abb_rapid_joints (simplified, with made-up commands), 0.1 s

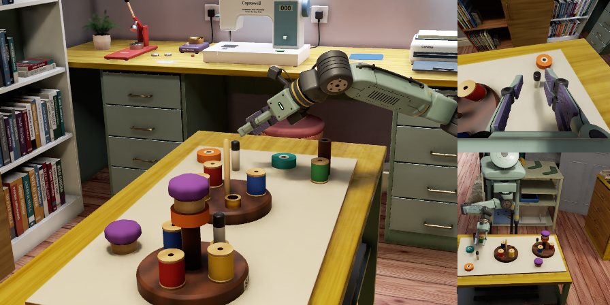R joints 82 86 -68 116 54 -76 -129, 791 -260 130, 76 -27 -59, -33 -94 0, 40. Torso joints 621. Base. Camera 562 1062 537, 20 -92 -33, -98 -20 -2
MoveAbsJ [82.3,86.0,-68.4,116.0,54.1,-76.3,-129.5], v10, fine, tool0;
g_MoveTo 40.3;
Set_torso [620.7];
Set_base [0.0,0.0,0.0];

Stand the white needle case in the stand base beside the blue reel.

MoveAbsJ [82.6,84.9,-69.6,115.4,51.8,-74.7,-129.7], v100, fine, tool0;
